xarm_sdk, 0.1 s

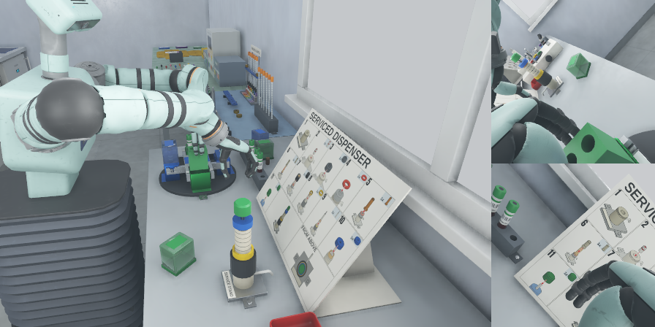R 505 -259 135, 0 1 -100, 100 4 0, 40, tips 13 13 104, 17 65 106, 4 66 105. L 416 -87 136, 0 0 -100, -4 100 0, 34, tips 13 -15 105, 18 -61 105, 3 -61 106. Base. Camera 384 -1005 544, 17 88 -45, 98 -19 -1
right.set_servo_cartesian([504.9, -258.6, 134.7, -180.0, -0.3, 92.2])
right.set_gripper_position(420)
right.move_thumb(12.5, 13.1, 104.4)
right.move_index(17.3, 65.5, 105.7)
right.move_middle(3.7, 65.6, 104.8)
left.set_servo_cartesian([416.3, -87.2, 135.5, 179.9, 0.0, -177.6])
left.set_gripper_position(355)
left.move_thumb(12.9, -14.7, 104.7)
left.move_index(18.0, -60.9, 105.5)
left.move_middle(3.4, -61.1, 105.8)
base.move(0.0, 0.0, 0.0)

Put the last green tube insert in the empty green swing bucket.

right.set_servo_cartesian([505.1, -258.4, 134.6, -180.0, -0.3, 92.2])
right.set_gripper_position(419)
right.move_thumb(12.7, 13.1, 104.7)
right.move_index(17.2, 66.2, 105.6)
right.move_middle(3.7, 65.7, 104.7)
left.set_servo_cartesian([417.1, -89.2, 131.9, 179.6, 0.6, -178.9])
left.set_gripper_position(198)
left.move_thumb(13.9, -32.2, 101.5)
left.move_index(17.5, -50.2, 103.2)
left.move_middle(4.0, -54.3, 104.2)
base.move(0.1, 0.0, 0.0)
